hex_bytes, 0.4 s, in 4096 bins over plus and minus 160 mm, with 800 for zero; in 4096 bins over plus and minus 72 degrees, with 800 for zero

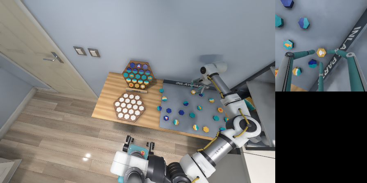R 512 811 451, 0 100 -1, 17 1 99, 52, tips 0 -32 199, 28 16 199, -28 16 199. Base. Camera 877, 0 88 47, 100 1 0

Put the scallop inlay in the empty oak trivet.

7F380994B7F3803800B33800800800800800800800800800800800800
